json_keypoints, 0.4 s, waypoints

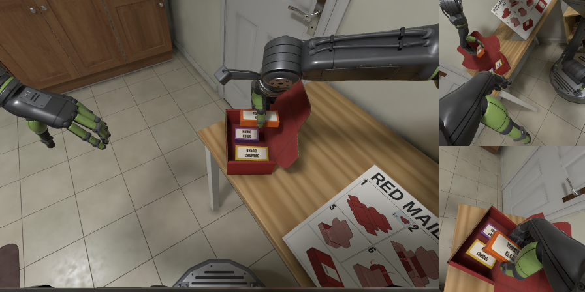R 495 -103 1005, -12 -7 -99, 99 -1 -12, 41, tips 15 16 124, 21 73 125, 3 71 126, -12 71 121, -28 90 109. L 380 323 1034, -1 -2 -100, 1 100 -2, 96, tips 16 13 123, 21 -106 124, 4 -106 126, -13 -107 122, -27 -101 104. Base. Head 0 54. Camera 97 2 1418, 58 0 -81, 0 -100 0
{"right": {"points": [509.7, -94.6, 1124.1, 465.0, -102.4, 1009.0, 525.3, -102.9, 1001.6], "thumb": [14.5, 16.1, 124.2], "index": [20.9, 73.1, 125.3], "middle": [3.5, 70.7, 125.6], "ring": [-12.3, 70.7, 121.4], "little": [-27.6, 90.2, 108.9]}, "left": {"points": [381.9, 324.9, 1153.6, 380.8, 381.0, 1032.7, 380.0, 265.0, 1034.6], "thumb": [15.6, 12.5, 122.9], "index": [20.8, -105.7, 124.2], "middle": [3.9, -106.4, 125.8], "ring": [-12.6, -106.9, 121.8], "little": [-27.3, -101.2, 103.9]}, "base": [0.0, 0.0, 0.000], "head": [0.000, 0.944]}

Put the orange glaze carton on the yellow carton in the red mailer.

{"right": {"points": [510.1, -86.8, 1040.2, 477.0, -99.0, 923.2, 523.0, -99.5, 919.4], "thumb": [13.0, 28.2, 122.6], "index": [20.7, 72.9, 125.2], "middle": [4.2, 61.9, 123.0], "ring": [-12.1, 68.9, 121.0], "little": [-27.5, 90.4, 109.0]}, "left": {"points": [381.9, 324.8, 1154.0, 380.9, 381.0, 1033.2, 380.1, 265.0, 1034.9], "thumb": [15.1, 11.9, 123.6], "index": [21.1, -105.2, 124.3], "middle": [3.8, -106.6, 125.8], "ring": [-12.6, -106.7, 121.5], "little": [-28.0, -104.5, 101.8]}}
